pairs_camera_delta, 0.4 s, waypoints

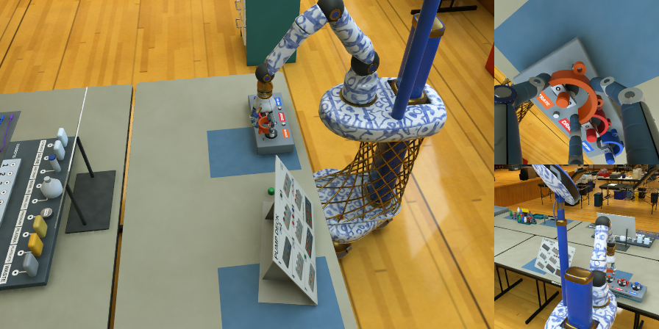R 71 -171 1859, 2 69 72, -59 -58 57, 64, tips 0 -45 147, 26 14 149, -41 21 147. Base. Camera 2166, -1 -69 -73

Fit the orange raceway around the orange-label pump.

position x=+0 y=+0 z=+0 grip=-15 thumb thumb_x=+0 thumb_y=+1 thumb_z=+0 index index_x=-10 index_y=-6 index_z=-3 middle middle_x=+4 middle_y=+2 middle_z=+0 | base forward=-13 left=-13 turn_left=+0.0
